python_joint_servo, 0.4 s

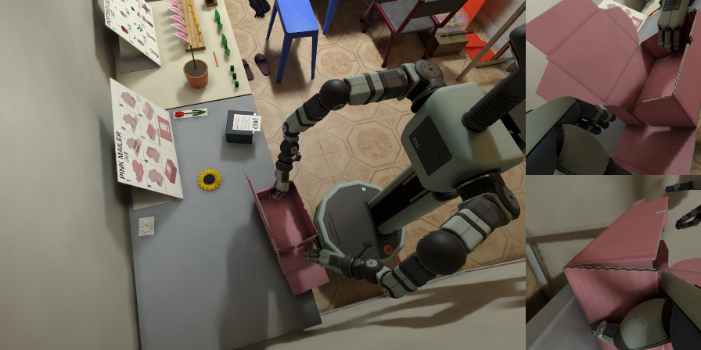R joints 98 -2 -9 79 -49 12 -94, 559 -83 21, 51 6 -86, -2 100 6, 5, tips 14 30 104, 17 46 104, 4 48 103, -10 49 102. L joints 119 15 -17 116 -53 24 -60, 480 204 106, 17 -18 -97, -84 50 -24, 79, tips 12 7 104, 17 -84 106, 3 -85 106, -10 -86 102. Torso joints 779. Base. Camera 749 316 1161, -13 -39 -91, -97 24 4
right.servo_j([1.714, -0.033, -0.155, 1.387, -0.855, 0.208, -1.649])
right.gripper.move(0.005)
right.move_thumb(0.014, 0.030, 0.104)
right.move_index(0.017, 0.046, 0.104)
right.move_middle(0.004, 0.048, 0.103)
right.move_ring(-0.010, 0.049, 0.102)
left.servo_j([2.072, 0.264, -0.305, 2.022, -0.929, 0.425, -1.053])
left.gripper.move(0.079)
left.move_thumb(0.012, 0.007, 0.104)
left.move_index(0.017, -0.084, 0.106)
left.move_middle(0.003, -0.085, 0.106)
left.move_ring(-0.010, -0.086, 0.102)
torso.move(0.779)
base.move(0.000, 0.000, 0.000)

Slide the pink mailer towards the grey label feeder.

right.servo_j([1.697, -0.030, -0.153, 1.370, -0.853, 0.203, -1.646])
right.gripper.move(0.000)
right.move_thumb(0.018, 0.050, 0.096)
right.move_index(0.017, 0.036, 0.100)
right.move_middle(0.003, 0.046, 0.103)
right.move_ring(-0.010, 0.046, 0.101)
left.servo_j([2.076, 0.314, -0.308, 2.059, -0.852, 0.481, -0.816])
left.move_thumb(0.012, 0.007, 0.105)
left.move_index(0.017, -0.086, 0.106)
left.move_middle(0.003, -0.085, 0.105)
